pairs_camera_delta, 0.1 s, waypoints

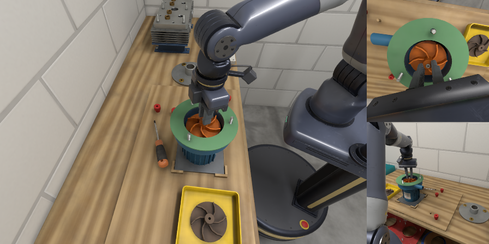R 58 -14 517, -1 62 78, 32 74 -59, 19. Base. Camera 596, 0 -62 -78

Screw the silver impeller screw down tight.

position x=+0 y=+0 z=+1 rotation rx=+0.5 ry=-18.7 rz=-24.0 | base forward=+0 left=+0 turn_left=+0.0
